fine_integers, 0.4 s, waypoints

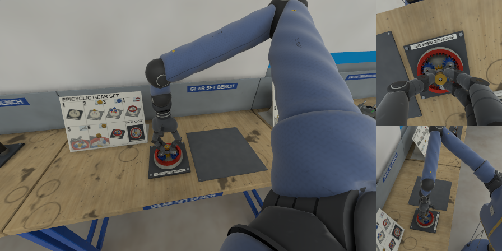R 596 -232 91, 0 0 -100, 64 77 0, 17, tips 0 -20 176, 15 19 177, -15 19 178. Head -33 37. Camera 129 -53 587, 67 -43 -60, -54 -84 0
59604,-23226,9133,10672,29536,-41,1684,0,-2024,17574,1517,1909,17743,-1517,1910,17801,-5716,6407

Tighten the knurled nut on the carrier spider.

59431,-23015,9115,20412,23893,-47,208,0,-1265,17268,1517,1405,17552,-1517,1086,17532,-5713,6407
